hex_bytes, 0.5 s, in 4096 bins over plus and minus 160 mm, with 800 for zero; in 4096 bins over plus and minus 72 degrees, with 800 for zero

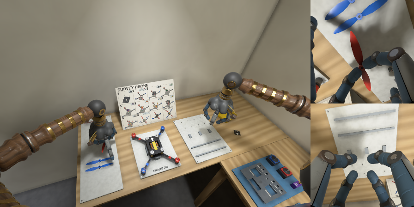R 393 662 600, 0 100 0, -83 0 55, 38, tips 0 -29 179, 29 0 179, 0 29 179, -29 1 179. L -259 787 503, -4 100 1, -84 -3 -54, 10, tips 0 15 163, 122 0 175, 0 -15 162, -121 0 174. Base. Camera 852, 4 68 74, 100 -6 0

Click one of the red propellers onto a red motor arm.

7F77FB805800800800CD5800800800800800800800800800800800800A2C2E06D57D07E8AEDFFF800800800800800800800800800800800800800800800
